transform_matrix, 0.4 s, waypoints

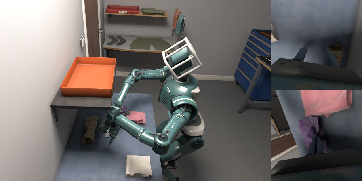R 462 -8 34, 0 -67 -75, -9 74 -66, 4. L 514 315 98, 26 1 -97, 91 -35 24, 58. Base. Camera 397 1139 1028, -5 -83 -56, -100 2 6
right matrix: -0.996 -0.094 -0.003 0.462 -0.069 0.744 -0.665 -0.008 0.065 -0.662 -0.747 0.034; gripper: 0.004
left matrix: 0.333 0.907 0.260 0.514 0.938 -0.348 0.012 0.315 0.101 0.239 -0.966 0.098; gripper: 0.058
base: 0.000 0.000 0.000

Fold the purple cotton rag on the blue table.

right matrix: -0.996 -0.094 -0.002 0.462 -0.069 0.743 -0.665 -0.008 0.064 -0.662 -0.747 0.035; gripper: 0.022
left matrix: 0.333 0.907 0.260 0.514 0.938 -0.348 0.012 0.315 0.101 0.240 -0.966 0.098
